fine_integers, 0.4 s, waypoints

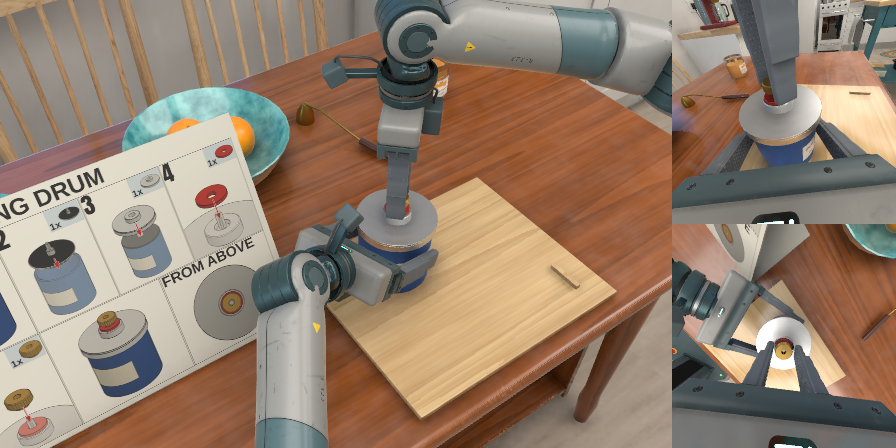R 609 -380 153, 0 0 -100, 42 -91 0, 38. L 609 -383 63, -2 -88 -47, -100 2 0, 103. Camera 284 215 786, 41 -57 -71, -82 -58 -1
60915,-37981,15254,30659,6669,-12,3835,60891,-38294,6309,15398,-15680,9254,10347

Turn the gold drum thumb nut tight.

60922,-37975,15191,24116,20107,12,3835,60895,-38308,6261,15412,-15682,9244,9344
